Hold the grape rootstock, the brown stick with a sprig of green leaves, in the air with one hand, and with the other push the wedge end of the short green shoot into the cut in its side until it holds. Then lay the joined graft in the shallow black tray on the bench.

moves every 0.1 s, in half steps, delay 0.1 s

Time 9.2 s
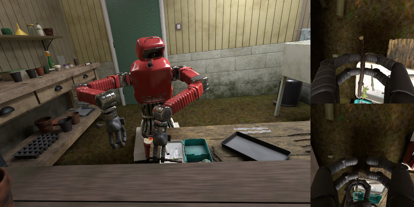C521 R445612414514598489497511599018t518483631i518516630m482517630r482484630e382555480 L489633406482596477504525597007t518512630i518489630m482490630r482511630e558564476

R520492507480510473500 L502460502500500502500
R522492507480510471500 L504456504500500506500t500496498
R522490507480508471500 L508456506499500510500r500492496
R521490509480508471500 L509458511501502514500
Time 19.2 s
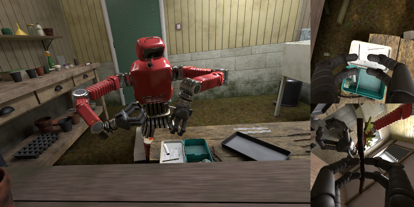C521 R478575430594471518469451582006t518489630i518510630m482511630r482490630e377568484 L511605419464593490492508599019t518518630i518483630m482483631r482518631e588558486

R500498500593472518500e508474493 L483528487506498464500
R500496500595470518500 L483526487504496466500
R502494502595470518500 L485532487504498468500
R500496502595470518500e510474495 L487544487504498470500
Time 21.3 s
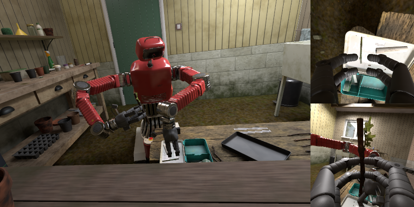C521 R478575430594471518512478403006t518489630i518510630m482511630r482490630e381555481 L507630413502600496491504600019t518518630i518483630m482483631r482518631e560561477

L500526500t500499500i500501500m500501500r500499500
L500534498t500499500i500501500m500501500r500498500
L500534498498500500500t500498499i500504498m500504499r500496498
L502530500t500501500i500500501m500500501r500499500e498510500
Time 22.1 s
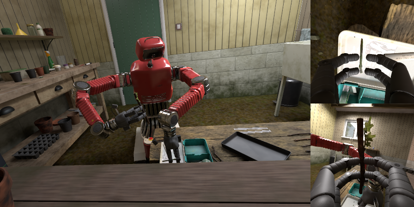C521 R478575430594471518512478403006t518489630i518510630m482511630r482490630e381555481 L507641413502600496491505600013t518515631i518486631m482486631r482514630e558566476

hold
hold
Lt500496500i500504500m500504500r500497500
Lt500495500i500505500m500505500r500495500
Lt500495500i500506500m500505500
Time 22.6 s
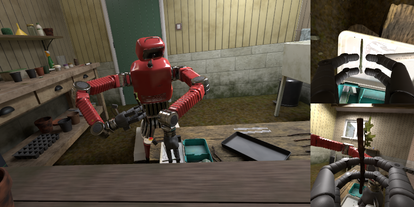C521 R478575430594471518512478403006t518489630i518510630m482511630r482490630e381555481 L507641413502600495491505600012t518514631i518486631m482487631r482513630e558566476

Lt500496500i500506500m500505500r500495500
Lt500496500i500506500m500505500r500495500
Lt500501500i500501499m500501499r500499500
Lt500500498i500503497m500504497r500497498
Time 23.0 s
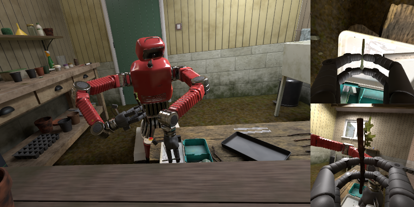C521 R478575430594471518512478403006t518489630i518510630m482511630r482490630e381555481 L507641413502600495491505600000t518508631i518492632m482491632r482509631e558566476

Lt500498497i500505495m500506495r500495496
Li500505497m500506496
Rt500505496i500492495m500493497r500507497 Lt500498499i500504498
hold
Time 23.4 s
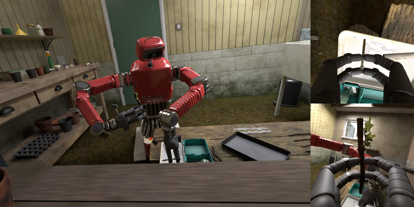C521 R478575430594471518512478403006t518489630i518510630m482511630r482490630e381555481 L507641413502600495491505600000t518509630i518493630m482491631r482509631e558566476

hold
hold
hold
R500496502500500498500 L500484500
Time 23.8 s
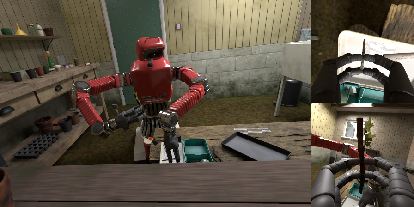C521 R478575430594471518512478403006t518489629i518510629m482511630r482490630e381555481 L507641413502600495491505600000t518509630i518493630m482491631r482509630e558566476

R502496502500498496500 L500470500
R502498502498498494500 L500452502500500502500
R504498502498498492500 L502438504500500504500
R504496502499496488500 L507432508501504512500
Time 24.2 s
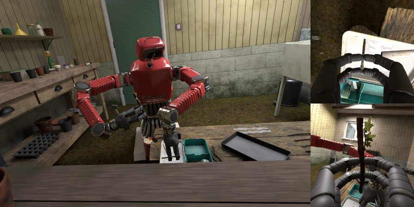C521 R478575430593469519512478403006t518489629i518510629m482511630r482490630e382557480 L507637413502600495491505600000t518509630i518493630m482492631r482508630e559563476

R504498502499494486500 L513428513503506522500
R504500502497494484500 L519440517504508528500
R506500504497494482500 L517452519504510530500
R506500504499494482500 L519456519504510532500
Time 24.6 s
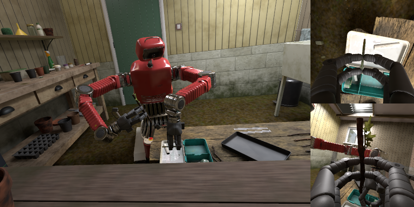C521 R479575431589461522513476404006t518489629i518510629m482511630r482490630e385562479 L509623414490599496494503600000t518509630i518493630m482492631r482508630e570559479

R506498502499494482500 L519456521504510534500
R506496502497494482500 L517456521504510532500
R508498502497494482500 L519458519504510532500
R508496504499494484500 L519458519504510534500
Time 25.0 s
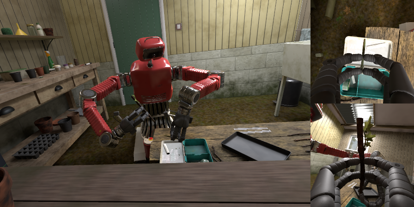C521 R480575431581448527514472405006t518489629i518510629m482511630r482490630e391568476 L512613419464593501502500600000t518509630i518493630m482492631r482508630e583561484

R512492507499494486500t500504498i500492496m500492496r500508496 L519456521504510534500i500503499
R515486509499496490500 L517456519504508532500
R521482509498498492500 L517458517504508530500
R521480509 L513462519502508528500
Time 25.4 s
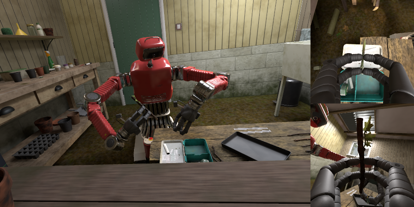C521 R482574432574441531515470406006t518488629i518510630m482511630r482490630e396573475 L515604423443582506509499600000t518509630i518493630m482491631r482508630e592565489

R519482511 L503468518502508526500
R515482509 L485476515503506518500e506508504
R514486507 L473484514501504510500e498502498
R510490507 L469490512500502506500e494502496
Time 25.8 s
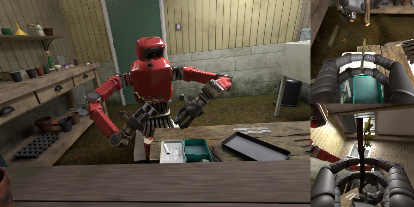C521 R486570434573439531514469406006t518488629i518510630m482511630r482490630e397572474 L515597427429570511514499599000t518509630i518493630m482491631r482508630e596568492

R506492504 L471494508
R502494502 L482496505
R502496502 L490498503
hold
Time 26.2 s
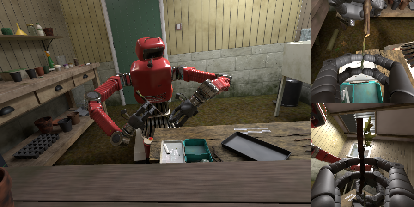C521 R488569435573439531514469406006t518488629i518510630m482511630r482490630e397571474 L510596429427568512515500599000t518509630i518493630m482491631r482508630e595568491

hold
hold
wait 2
L496494502
L490490501
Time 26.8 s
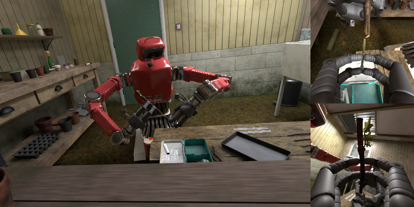C521 R488569435573439531514469406006t518488629i518510630m482511630r482490630e397571474 L509596429427568512515500599000t518509630i518493630m482491631r482509630e595568491

L486486503498500498500
L488484503
L488484505
L488484503
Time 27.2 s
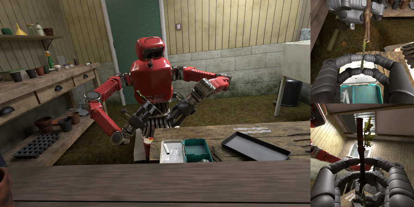C521 R488569435573439531514469406006t518488629i518510630m482511630r482490630e397571474 L507594429428568511515500599000t518509630i518493630m482491631r482509630e594567490

L490486503
L492488504
L494490504
L494490504
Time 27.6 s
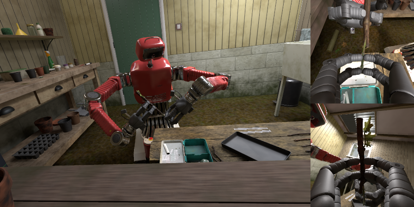C521 R488569435573439531514469406006t518488629i518510630m482511630r482490630e397571474 L504592430428569511515500599000t518509630i518493630m482491631r482509630e593566489

L496492502
L496492502
hold
hold
L500496502
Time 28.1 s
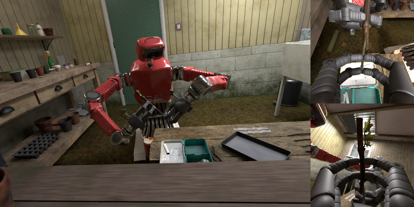C521 R488569435573439531514469406006t518488629i518510630m482511630r482490630e397571474 L504591430428569511515500599000t518509630i518493630m482491631r482509630e593565489

L500498502
L502498500
hold
L500496502
L498494502
L498494502
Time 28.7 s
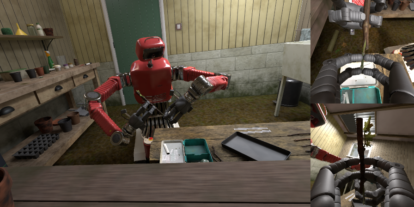C521 R488569435573439531514469406006t518488629i518510630m482511630r482490630e397571474 L504591430428568511515500599000t518509630i518493631m482492631r482509630e593565489

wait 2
Li500502499m500505497r500496497
L498496502t500499500i500501500m500502499r500499499
Lt500501500i500499500m500499500r500501500
hold
Lt500501500i500498500m500499500r500501500
Lt500502500m500498500r500502500
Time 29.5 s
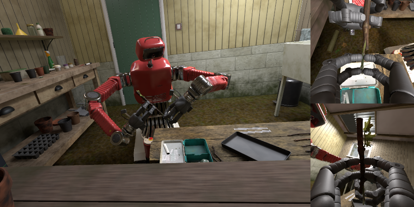C521 R488569435573440531514469406006t518488629i518510630m482511630r482490630e397571474 L504591430428568511515500599001t518510630i518493631m482491631r482509630e593565489

Lt500504500i500496500m500496500r500503500
Lt500507500i500492500m500493500r500507500
Lt500507500i500491500m500492500r500507500
Rt500504499i500493497m500491495 Lt500504500r500506500
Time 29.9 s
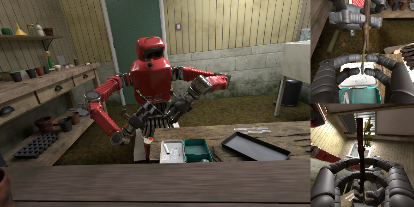C521 R488569435573439531514469406006t518488629i518510630m482511630r482490630e397571474 L504591430428568511515500599013t518516630i518487631m482486631r482514630e593565489

Lm500497500
hold
L502496500
L508490500
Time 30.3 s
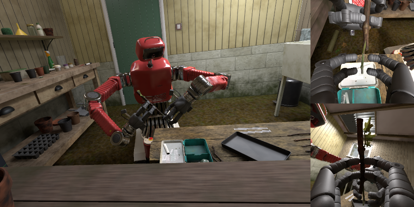C521 R488569435573439531514469406006t518488630i518510630m482511630r482490630e397571474 L504591430428568511515500599021t518518630i518482631m482482631r482518630e593565489

L512480501
L510468503494494502500
L502460506490488503500
L487454515484484503500
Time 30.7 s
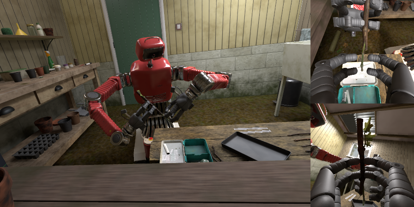C521 R488569435573439531514469406006t518488630i518510630m482511630r482490630e397571474 L505587430427568507512503599021t518518630i518482631m482482631r482518630e594564490

L471452520480480505500
L465452522478476505500e529472522
L463452520478476505500
L461456520480478505500
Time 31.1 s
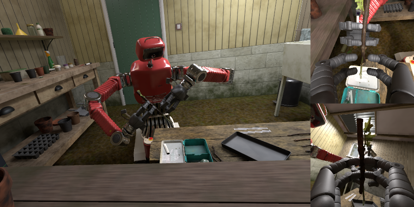C521 R488569435573439531514469406006t518488630i518510630m482511630r482490630e397571474 L499577433426566485496518598021t518518630i518482631m482482631r482518630e601560494

L465468514484482505500
L464484506488486503500
L464502500492492502500
L470512494
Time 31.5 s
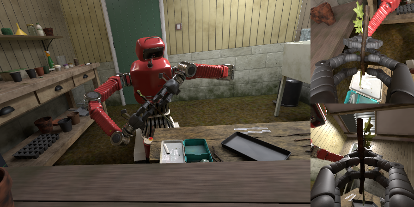C521 R488569435573439531514469406006t518488630i518510630m482511630r482490630e397571474 L491572434427562469484528595021t518518630i518482631m482482631r482518630e602555496

L480512493
L488506495
L492502500
hold
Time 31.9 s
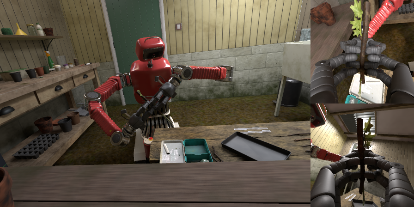C521 R488569435573439531514469406006t518488630i518510630m482511630r482490630e397571474 L487575433427561469483529594021t518518630i518482631m482482631r482518630e599556493

L500498502
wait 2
Lt500495500i500504500m500504500r500497500
Lt500494500i500505500m500505500r500495500
Li500505500m500505500
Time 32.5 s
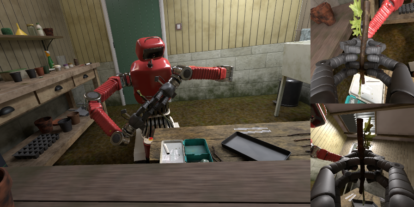C521 R488569435573439531514469406006t518488630i518510630m482511630r482490630e397571474 L487575433427561469483529594016t518516630i518483631m482483631r482517630e599556493

Lt500497500i500505500m500505500r500495500
Lt500497500i500505500m500501500r500500499
Lt500502500i500502500r500501500
Lt500500499i500503498m500505498r500496498
Lt500498497i500506495m500508495r500491496
Lt500496497i500508495m500509495r500490495
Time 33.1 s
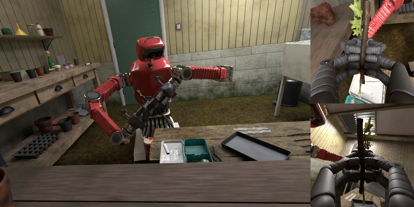C521 R488569435573439531514469406006t518488630i518510630m482511630r482490630e397571474 L487575433427561469483529594009t518513630i518489631m482487631r482515631e599556493

Rt500505497i500493496m500492496 Li500507496r500491496
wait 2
Rt500502499i500496498m500496498r500504498 Lt500497499m500508496r500491496
Rt500500501i500499500m500499500r500501500
Rt500499500i500501500m500501500r500499500
Li500507496r500491495
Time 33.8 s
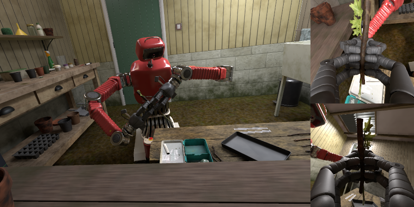C521 R488569435573439531514469406007t518488631i518511631m482511631r482489630e397571474 L487575433427561469483529594007t518512629i518489630m482488630r482514630e599556493

Rt500499499i500501499m500501499r500499499
Rt500499499i500501499m500501499
Rt500495500i500505500m500505500r500495500
hold
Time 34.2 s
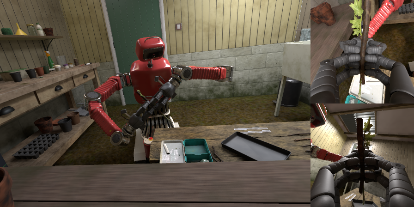C521 R488569435573439531514469406010t518486630i518512630m482513630r482487630e397571474 L487575433427561469483529594007t518512629i518489630m482488630r482514630e599556493

Rt500497500 Li500507497m500509496
Ri500502500
R494500500 Lm500508496
R486508497 Lt500496498r500490495
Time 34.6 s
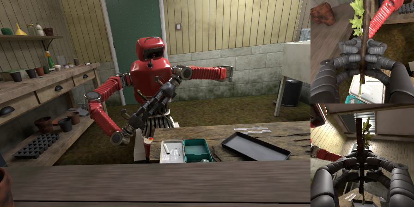C521 R488569435573439531514469406019t518482630i518517631m482517631r482483630e397571474 L487575433427561469483529594006t518512630i518490629m482489630r482514630e599556493

R471520490 L504494502
R455530487 L512486507
R437534488e488518507 L529482510502496500500
R424532493e479514511 L548482509506492498500
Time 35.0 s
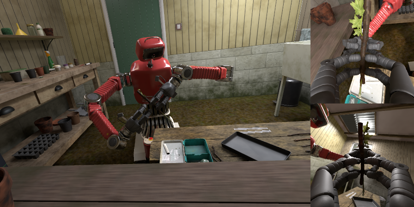C521 R482574433573440531514469406019t518482630i518517630m482517631r482483631e396574475 L488574433427561469483529594006t518512630i518490629m482489630r482514630e599555494

R420528499e473514512 L564492506510484497500
R424524503 L570508500514476497500
R440516504 L576520495516472495500
R456512503 L579526493518470493500e534494534
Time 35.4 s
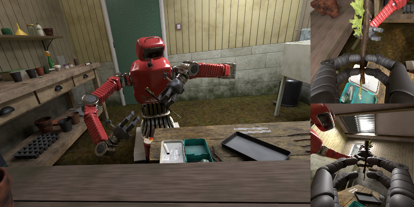C521 R466580432573440531514469406019t518482630i518517630m482517631r482483631e390576478 L501573434432564465473523594006t518512630i518490629m482489630r482514630e607554500

R476504503 L577526493518470493500e526490530
R486500503 L579524491520470493500e526494530
R494498502 L579524493520470493500e522496527
L579526493518468493500
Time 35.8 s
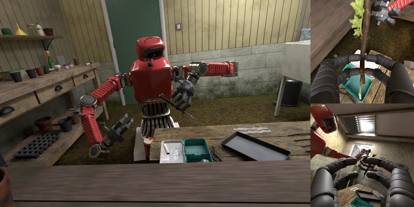C521 R459583432573440531514469406019t518482630i518517630m482517631r482483631e387577479 L518580432443573461453511588006t518512630i518490629m482489630r482514630e613553507

L577524491518470493500
L577524491518470493500t500496497i500505498m500507497r500490494
L579526491518468493500
L577524493518470493500
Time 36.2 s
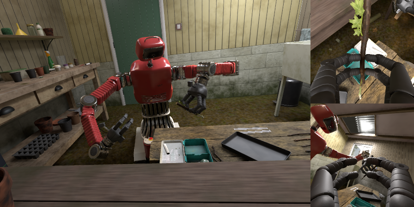C521 R459583432573439531514469406019t518482630i518517630m482517631r482483631e387578479 L536586430456581460435502576006t518512630i518490629m482489630r482514630e617553512

L577524491518470493500
R500496502 L577524491518470493500e507496510
L579526491518468493500e506494508
L577524491518470495500
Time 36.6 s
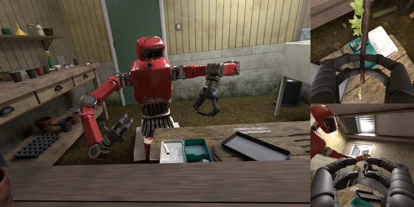C521 R459583432573439531514469406019t518482630i518517630m482517631r482483631e387578479 L553593428469588463419496559006t518512629i518490629m482489630r482514630e619553515

L577524491518470495500
L579526491520468493500
L577526491518470493500
L577524491518470493500
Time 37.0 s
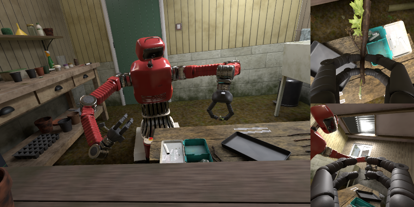C521 R459583432573439531514469406019t518482630i518517630m482517631r482483631e387578479 L570599426480593471408492537006t518512629i518490629m482489630r482514630e620553516

L579524489518468493500
L579526489518468493500e489494485
L577526491518470493500e487496483
L577524489518470493500
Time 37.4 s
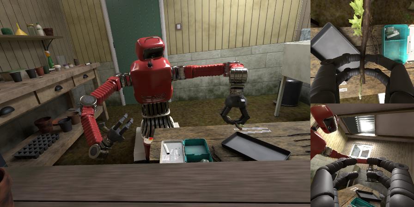C521 R459583432573439531514469406019t518482630i518517630m482517631r482483631e387578479 L587606424490598481401492514006t518512629i518490629m482489630r482514630e618554513

L577528489518470493500
L577530489518470493500
L569542492516474493500
L555564493512480495500
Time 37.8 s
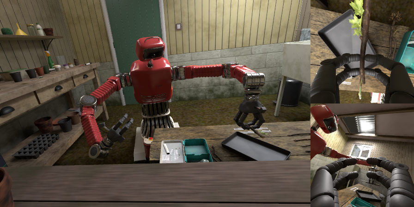C521 R459583432573439531514469406019t518482630i518517630m482517631r482483631e387578479 L604612422497600494400496491006t518512629i518490629m482489630r482514630e614555508

L534576496506488496500r500489493
L514576499502494496500
L502562500
L500544500
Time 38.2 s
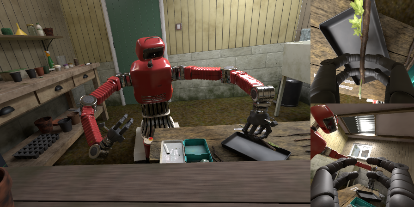C521 R459583432573440531514469406019t518482630i518517630m482517631r482483631e387578479 L613628421500600500402500480006t518512629i518490630m482489630r482513630e610561503

L500526500
L500512502
L500502502
hold
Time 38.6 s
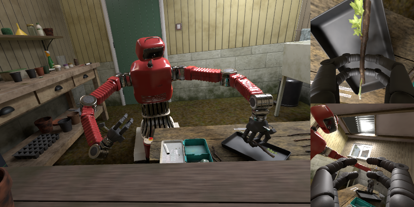C521 R459583432573439531514469406019t518482630i518517630m482517631r482483631e387578479 L613635421500600500402500480006t518512629i518490630m482489630r482513629e609564502

hold
L498508500
L498522500
L498534500500502502500
